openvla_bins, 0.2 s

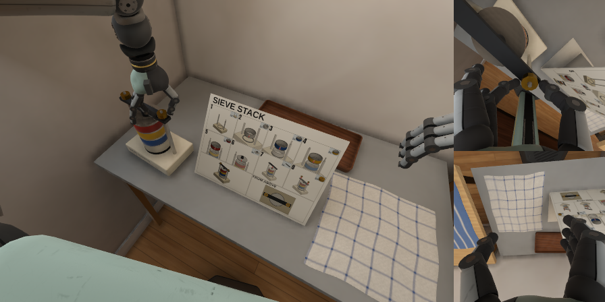R 373 25 353, 0 60 80, -88 -37 28, 112, tips 0 -65 145, 23 64 147, 0 64 147, -23 64 147. L -195 -117 631, 1 61 79, 98 -15 10, 32, tips 0 26 145, 23 -81 144, 0 -24 146, -23 -79 144. Base. Camera 689, 0 -61 -80

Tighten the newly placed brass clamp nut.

128 128 128 128 128 128 227 128 128 128 128 128 128 128 128 128 128 128 128 128 129 128 128 74 59 73 128 128 128 128 119 123 128 128 128 128 119 124 128 128 128
